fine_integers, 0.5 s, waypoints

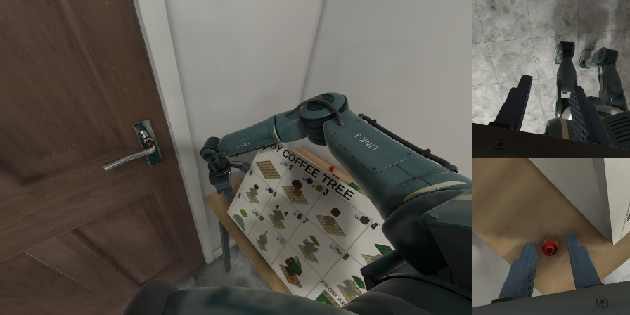R 506 -164 25, -6 -20 -98, -95 30 0, 33. L 285 269 500, 0 -1 -100, -7 -100 1, 42. Base. Camera 108 -31 554, 71 -28 -65, -37 -93 0
50553,-16431,2506,17496,-23943,1848,3260,28458,26870,49961,31305,-1077,6,4152,0,0,0

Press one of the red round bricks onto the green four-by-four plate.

50545,-16448,2336,17504,-23952,1855,190,28451,26870,49959,31305,-1078,6,4153,-14,3,-1
